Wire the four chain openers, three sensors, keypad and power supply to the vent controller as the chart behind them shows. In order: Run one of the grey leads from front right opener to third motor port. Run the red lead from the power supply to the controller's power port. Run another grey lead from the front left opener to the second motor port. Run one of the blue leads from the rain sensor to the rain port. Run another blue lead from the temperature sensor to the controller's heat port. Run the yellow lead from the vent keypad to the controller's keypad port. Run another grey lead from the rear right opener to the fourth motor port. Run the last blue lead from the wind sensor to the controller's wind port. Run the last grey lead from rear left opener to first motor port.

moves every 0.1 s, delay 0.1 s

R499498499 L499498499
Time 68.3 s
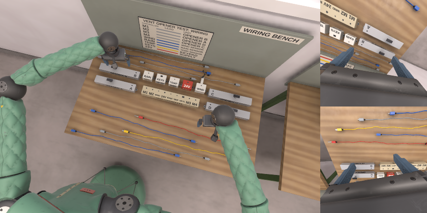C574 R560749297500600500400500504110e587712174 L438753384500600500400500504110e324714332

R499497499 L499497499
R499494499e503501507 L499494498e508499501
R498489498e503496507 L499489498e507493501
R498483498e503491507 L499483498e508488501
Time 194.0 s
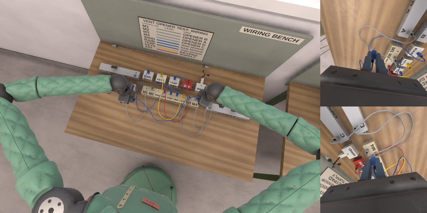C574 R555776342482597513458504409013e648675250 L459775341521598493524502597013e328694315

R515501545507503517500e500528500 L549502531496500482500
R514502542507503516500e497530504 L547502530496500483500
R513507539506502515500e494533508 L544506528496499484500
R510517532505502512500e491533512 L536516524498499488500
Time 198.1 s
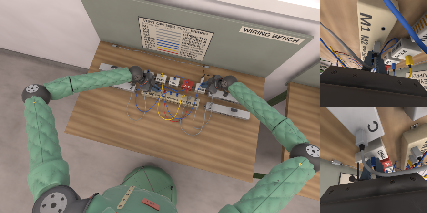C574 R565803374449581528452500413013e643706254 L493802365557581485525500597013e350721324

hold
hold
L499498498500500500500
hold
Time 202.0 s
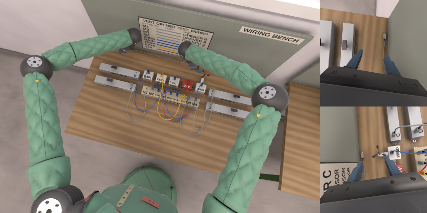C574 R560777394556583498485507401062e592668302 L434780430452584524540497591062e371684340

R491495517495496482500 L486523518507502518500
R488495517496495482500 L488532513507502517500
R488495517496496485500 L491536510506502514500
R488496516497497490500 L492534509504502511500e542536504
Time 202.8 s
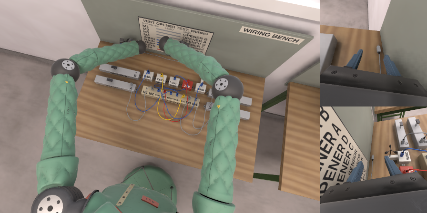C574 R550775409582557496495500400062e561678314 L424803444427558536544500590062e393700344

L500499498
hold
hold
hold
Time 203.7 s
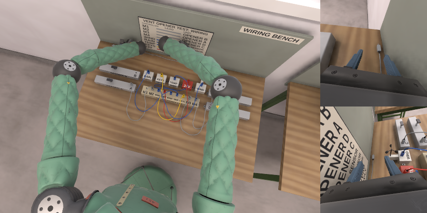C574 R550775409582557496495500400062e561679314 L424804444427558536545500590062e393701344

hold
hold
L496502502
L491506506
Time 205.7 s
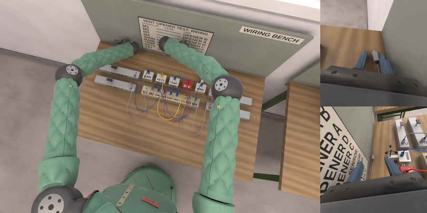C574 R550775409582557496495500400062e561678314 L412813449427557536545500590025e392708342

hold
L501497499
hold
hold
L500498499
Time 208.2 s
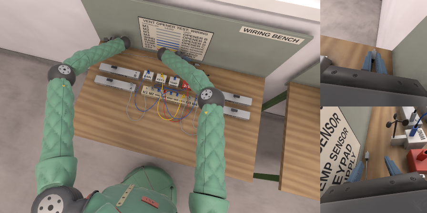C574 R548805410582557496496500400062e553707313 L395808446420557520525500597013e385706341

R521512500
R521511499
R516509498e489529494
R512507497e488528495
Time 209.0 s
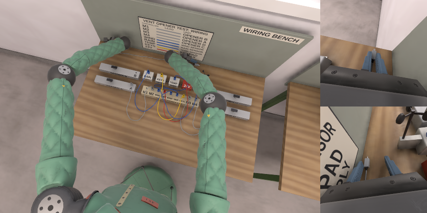C574 R559813411582557497496501400062e557715310 L395808446420557520525500597013e385706341

R502499499499501500460
R502499499499501500460
R502499498499501500466
hold
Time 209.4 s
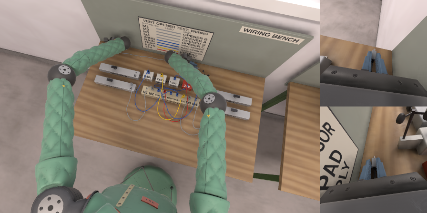C574 R560813411582557498496501400013e557715310 L395808446420557520525500597013e385706341

hold
hold
R501500498
hold
hold
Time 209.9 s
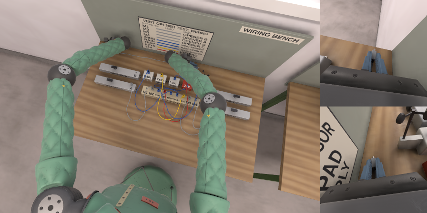C574 R560813411582557497496501400013e557715310 L395808446420557520525500597013e385706341

hold
R500493499499501501500 L502492498500500499500
R497484499499501502500 L504485497500500498500
R492470498501501506500 L507476495499500495500
R486460496502502511500 L510470493497500491500
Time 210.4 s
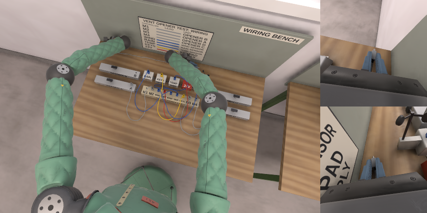C574 R559811411582557497496500400013e558713311 L396806446421558520525500597013e384704341

R480457494502502515500 L515465491496500486500
R476457493502502518500e517477499 L518466489495499482500e487484498
R473460494503502520500 L521468489495499481500e488487497
R469465496503503520500 L524471489495500481500
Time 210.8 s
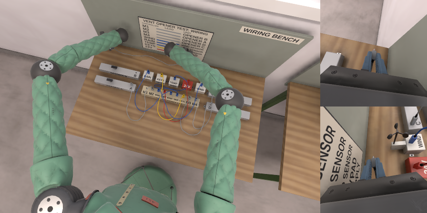C574 R551794409569573497494502400013e572699310 L402793443434573517525500597013e372693340

R462473498502503520500 L529477487494500481500
R454478501503502520500 L534482486494499481500
R450483502503502520500e488507504 L538485485494499480500
R449484503503502520500e485508505 L539487483495500480500
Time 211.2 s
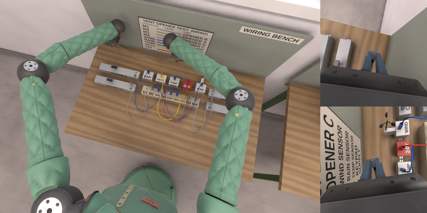C574 R535782409545589499489504401013e579694308 L414783438457589511525501597013e364689337

R447483502503502520500e485511504 L541486482495500480500
R449485500503502520500e487515503 L540487482495500481500
R452488493503502520500e494517500 L541486482494500481500e507511502
R458492484503502520500e504520496 L540488482494500481500e506512501
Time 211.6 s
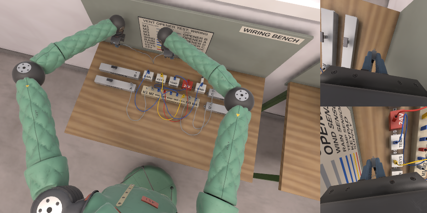C574 R513776410518598502485504401013e578695308 L431778432484599504525500597013e359689335

R464496473504502520500e517523490 L537490478494500480500e500515498
R469501463503502520500e524527485 L530495473495499480500e493519495
R470503456503502521500e528531481 L522500467495499480500
R471502456503502520500 L516502463495500480500
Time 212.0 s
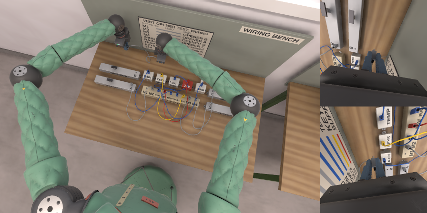C574 R497775400489599506481504402013e588702303 L446774423512599496525501597013e354693332

R471502455503501520500 L512506460494500480500
R472503457503501520500 L511507461494500481500
R474508459502502519500e517536478 L511512465494500482500
R478513464502502517500 L510517472495500484500
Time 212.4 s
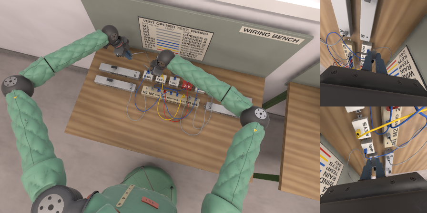C574 R484776382462592512477503403013e602715292 L451776407539591489525501597013e341701324

R484521473502501512500 L507524481497500488500e498524493
R489528482501500508500 L505527489498500492500
R494523490 L503521494
R497516494 L502514496
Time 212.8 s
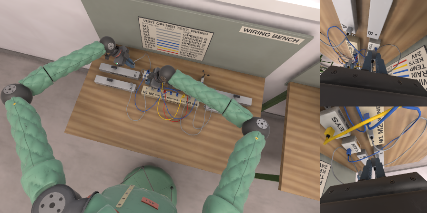C574 R477784370446583515475501403013e606727285 L455785399555582484525502597013e337710319

R499505497
R500501497 L500500498
hold
hold
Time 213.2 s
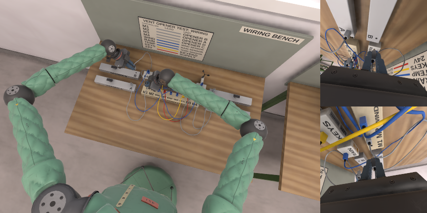C574 R476789369445582514475500403013e606730284 L455790398556581484525502597013e337712319

L501498499
hold
hold
R500499500 L501498499
L501498499
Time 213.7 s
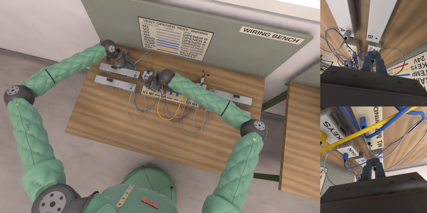C574 R476789369445582514475500403013e606730284 L455790398556581484525502597013e337712319

hold
hold
R501504498500500501500 L500504499
R501511498 L500512499501500499500
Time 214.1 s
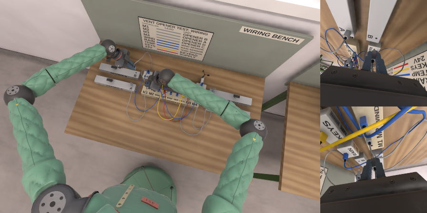C574 R475789370445582514475500403013e605731284 L455790398556581484525502597013e338712319

R501519499501500501500 L501519499
R501522499501501502500e492514498 L501523499e513514504
R501519499 L501519499e512510504
R502514499 L501513499501500500500
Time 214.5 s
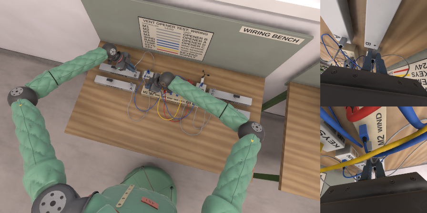C574 R475798369443581515475500403013e605735282 L455799398557581484525501597013e339716319

R502507499 L501506498
R502503498 L501502498
R501503499
hold
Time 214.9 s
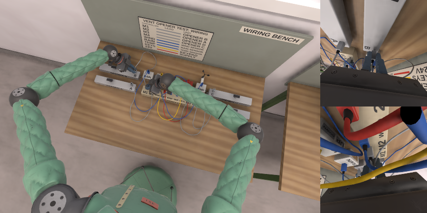C574 R476800369443581516474500403013e604737281 L455802398557581485525500597013e340718319

hold
hold
hold
R501504499 L500503499
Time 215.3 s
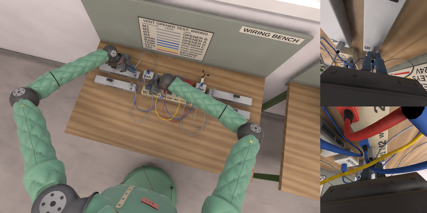C574 R476801369443580515475500403013e604737281 L455802398557581485525500597013e340718319

R501507499500500499500 L500506499
R501509499 L500508499
R500510499500500498500 L500509499501499502500
hold
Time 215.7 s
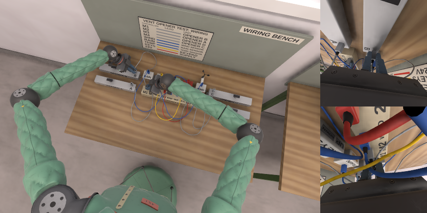C574 R476802369443580515475500403013e604738281 L455803398557580485525500597013e340719319

L500505499500500502500
R501501499500500500500 L500501499500500501500
R501498499 L500497499500500500500
R501497499500500500500
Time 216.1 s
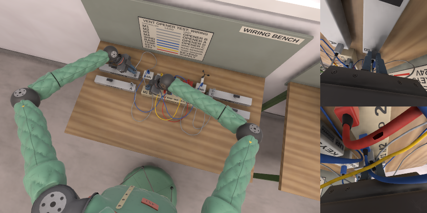C574 R476802369443581515475500403013e603738281 L455803398557581485525500597013e341719319

hold
hold
R501497498 L501497498
R501497498500500500500 L501497498500500500500
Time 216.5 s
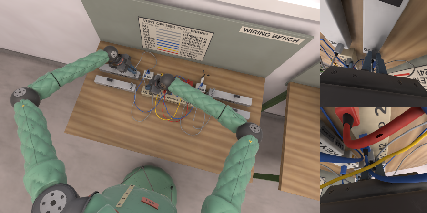C574 R476802369443581515475500403013e604738281 L455803398557581485525500597013e340719319

hold
hold
R501498498
hold
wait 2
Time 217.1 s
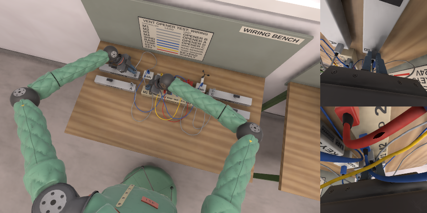C574 R476802369443581515475500403013e604738281 L455803398557581485525500597013e340719318

R501498498500500500512 L501498498500500500512
hold
hold
hold
hold
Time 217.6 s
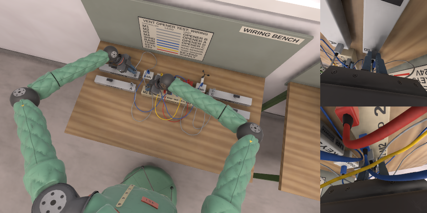C574 R476802369443581515475500403025e604738281 L455803398557581486525500597013e340719318

hold
R501497499 L499497499
R505491498501500500500 L496493501
R512482496 L492486502
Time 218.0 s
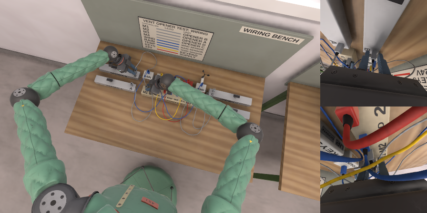C574 R476802369443581515475500403025e604738281 L455803398557581485525500597025e340719318

R521471492 L487477502
R528463487 L484471500
R533459483e528480486 L483466495e490488497
R535461478e530480483 L486465489e488486496
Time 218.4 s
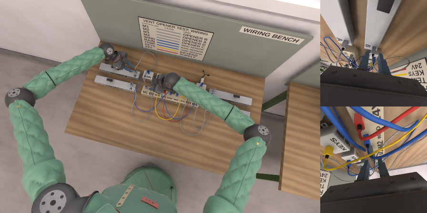C574 R484792366443581516474501403025e612732277 L450795399557581485525500597025e336715316

R538466475e531483478 L488465484e487487494
R541475473e531488473 L489469480e487490492
R544484472e531491469 L487474476e485491489
R547491470e532493464 L485480472e483493486
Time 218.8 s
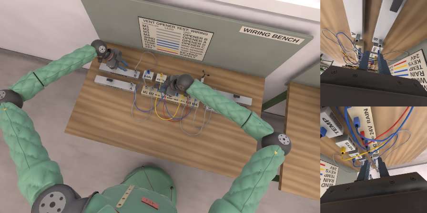C574 R500778357443581516474501403025e628724266 L444781393557581486525500597025e326708311

R548494468e531493461 L483487468e481494483
R547494469e528493461 L482491466e481495482
R547495469e526492459 L481494464e481497482
R548496468e526491457 L480494464e481495479
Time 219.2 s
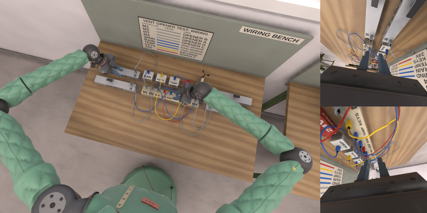C574 R520774344443581516475501403025e643719248 L437775380557581486524500597025e316703302

R548495468e523489457 L481494465e481494479
R547495469e521489457 L482494465e482494479
R543496473e517490462 L484494468e485493480
R536497477e512491469 L486495474
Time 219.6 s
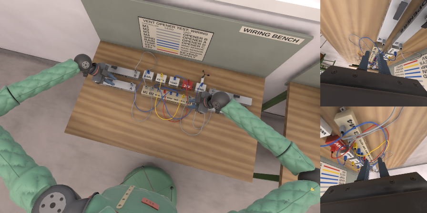C574 R541773331443581516474501403025e655714227 L428773365557581486524500597025e305699290

R524497485 L491496483
R512498492 L495498490
R505499497
hold
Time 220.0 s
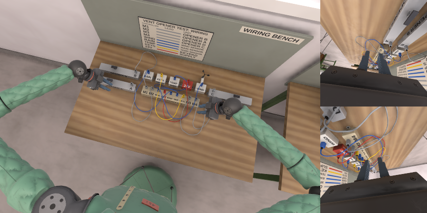C574 R552772324443581515475501403025e659710216 L424772357557581486525500597025e300697284

hold
hold
hold
hold
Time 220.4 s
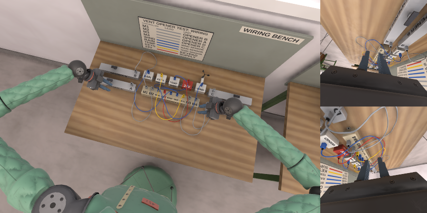C574 R552772324443581515475500403025e659710215 L424772357557581485525500597025e300697283

R500499498 L500498498
hold
hold
L500499499
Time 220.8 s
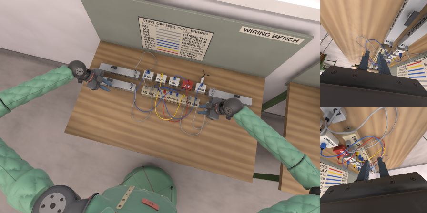C574 R552772324443581515475500403025e659710215 L424772357557581485525500597025e300697283

hold
hold
hold
hold
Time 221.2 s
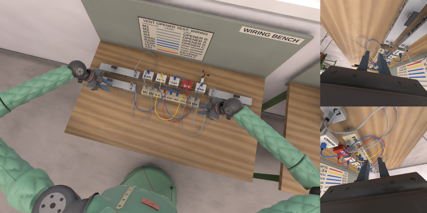C574 R552772324443581515475500403025e659710215 L424772357557581485525500597025e300697283

hold
hold
hold
hold
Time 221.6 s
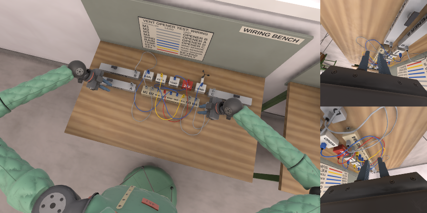C574 R552772324443581515475500403025e659710215 L424772357557581485525500597025e300697283

done
